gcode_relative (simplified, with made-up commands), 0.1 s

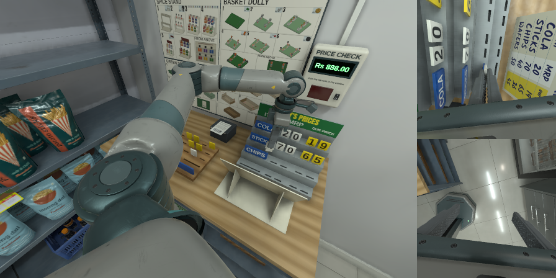R 457 -391 351, 0 0 -100, 0 -100 0, 128. L 596 356 176, 0 0 -100, -77 -63 0, 5. Base. Head 57 41. Camera 101 71 641, 41 64 -65, 84 -54 0

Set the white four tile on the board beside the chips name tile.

T1 G91 G1 X0.0 Y-0.4 Z-0.1
T2 G91 G1 X4.6 Y-5.0 Z-3.2 A0.0 B-0.4 C-3.7 S0.0
